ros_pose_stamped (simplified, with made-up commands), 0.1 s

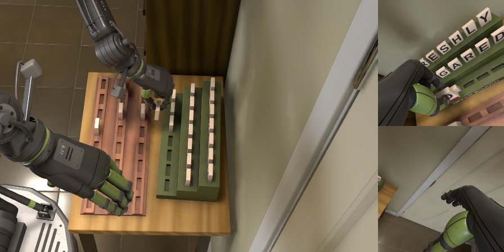R 454 -157 489, 0 0 -100, 100 0 0, 96, tips 15 -12 123, 21 106 124, 4 106 125, -13 107 122, -28 104 102. L 499 268 133, 1 1 -100, -99 -12 -1, 0, tips 15 -36 124, 17 -57 126, 6 -44 64, -10 -41 57, -21 -41 52. Base. Camera 614 -509 1235, -2 55 -83, 99 13 6
right_pose: {position: {x: 0.4539, y: -0.1569, z: 0.4887}, orientation: {x: -0.707, y: -0.707, z: 0.001, w: 0.001}}
right_gripper: {position: 0.0960}
right_thumb: {thumb_x: 0.0150, thumb_y: -0.0120, thumb_z: 0.1231}
right_index: {index_x: 0.0211, index_y: 0.1056, index_z: 0.1242}
right_middle: {middle_x: 0.0039, middle_y: 0.1063, middle_z: 0.1253}
right_ring: {ring_x: -0.0125, ring_y: 0.1067, ring_z: 0.1216}
right_little: {little_x: -0.0281, little_y: 0.1044, little_z: 0.1022}
left_pose: {position: {x: 0.4994, y: 0.2676, z: 0.1328}, orientation: {x: -0.749, y: 0.662, z: -0.001, w: 0.005}}
left_gripper: {position: 0.0000}
left_thumb: {thumb_x: 0.0152, thumb_y: -0.0363, thumb_z: 0.1238}
left_index: {index_x: 0.0166, index_y: -0.0569, index_z: 0.1259}
left_middle: {middle_x: 0.0065, middle_y: -0.0438, middle_z: 0.0641}
left_ring: {ring_x: -0.0097, ring_y: -0.0411, ring_z: 0.0571}
left_little: {little_x: -0.0214, little_y: -0.0411, little_z: 0.0519}
base: {forward: 0.0000, left: 0.0000, turn_left: 0.000}

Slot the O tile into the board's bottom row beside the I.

right_pose: {position: {x: 0.4538, y: -0.1571, z: 0.4889}, orientation: {x: -0.707, y: -0.707, z: 0.001, w: 0.001}}
left_pose: {position: {x: 0.5315, y: 0.2431, z: 0.1115}, orientation: {x: -0.749, y: 0.662, z: -0.005, w: 0.011}}
left_thumb: {thumb_x: 0.0171, thumb_y: -0.0454, thumb_z: 0.1208}
left_index: {index_x: 0.0179, index_y: -0.0468, index_z: 0.1225}
left_middle: {middle_x: 0.0065, middle_y: -0.0445, middle_z: 0.0629}
left_ring: {ring_x: -0.0105, ring_y: -0.0417, ring_z: 0.0565}
left_little: {little_x: -0.0210, little_y: -0.0409, little_z: 0.0519}
